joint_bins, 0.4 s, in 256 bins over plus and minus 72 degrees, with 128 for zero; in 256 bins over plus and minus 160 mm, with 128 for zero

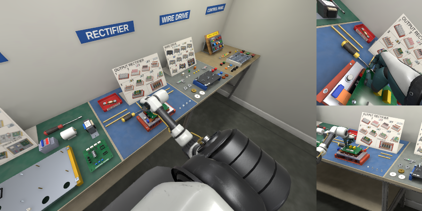R joints 9 21 102 26 -69 -5, 506 -317 79, 8 2 -100, 98 17 8, 5, tips 17 32 106, 18 62 107, 6 43 73, -10 41 65, -22 39 59. Torso joints 447. Base. Head -40 48. Camera 51 -55 699, 51 -43 -74, -64 -77 0

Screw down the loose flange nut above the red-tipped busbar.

128 128 128 128 128 129 0 127 132 128 128 125 129 128 128 129 128 128 128 129 128 129 128 128 128 128 128 128
